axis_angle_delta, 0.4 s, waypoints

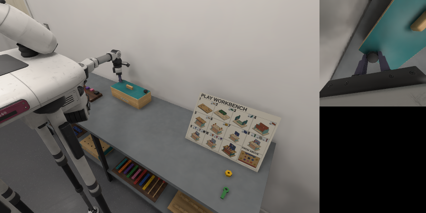R 824 341 933, -1 -1 -100, -67 -74 1, 30. Base. Camera -51 -714 1651, 64 47 -61, 58 -81 -3

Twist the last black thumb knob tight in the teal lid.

position: 0.0 0.0 0.0; rotation: -0.01 -0.01 -1.00 45.5; gripper: 2.2
